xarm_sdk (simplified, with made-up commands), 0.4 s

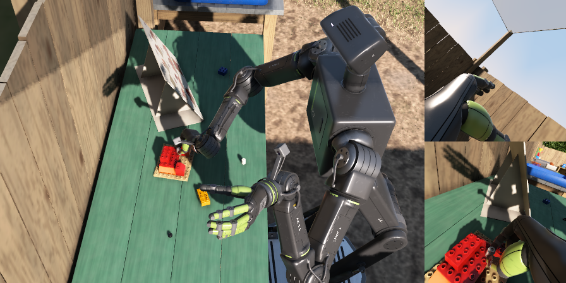R 521 -200 54, 41 -11 -91, 7 -98 16, 2, tips 15 35 124, 16 59 125, 7 45 63, -10 43 56, -22 42 51. L 432 446 622, 98 9 16, 14 -92 -35, 96, tips 15 12 123, 21 -106 124, 4 -106 125, -13 -107 122, -28 -104 102. Base. Camera 457 1074 1512, -3 -67 -74, -100 3 2
right.set_servo_cartesian([521.3, -200.2, 54.1, 170.1, -23.1, 8.2])
right.set_gripper_position(20)
right.move_thumb(14.8, 34.7, 123.8)
right.move_index(15.7, 59.0, 125.2)
right.move_middle(6.7, 44.9, 62.9)
right.move_ring(-10.4, 43.0, 55.7)
right.move_little(-22.3, 41.6, 50.5)
left.set_servo_cartesian([432.3, 445.7, 622.5, -65.2, -67.1, -107.9])
left.set_gripper_position(850)
left.move_thumb(15.0, 12.0, 123.1)
left.move_index(21.1, -105.6, 124.2)
left.move_middle(4.0, -106.2, 125.3)
left.move_ring(-12.6, -106.9, 121.5)
left.move_little(-28.2, -104.4, 102.2)
base.move(0.0, 0.0, 0.0)

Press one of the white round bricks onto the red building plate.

right.set_servo_cartesian([522.3, -200.6, 49.2, 170.2, -22.8, 8.2])
right.set_gripper_position(0)
right.move_thumb(16.7, 51.8, 118.4)
right.move_index(18.7, 41.3, 118.4)
right.move_middle(6.7, 44.9, 62.8)
right.move_ring(-10.6, 43.2, 55.6)
right.move_little(-22.0, 41.6, 50.4)
left.set_servo_cartesian([433.5, 445.4, 622.2, -65.3, -67.1, -107.9])
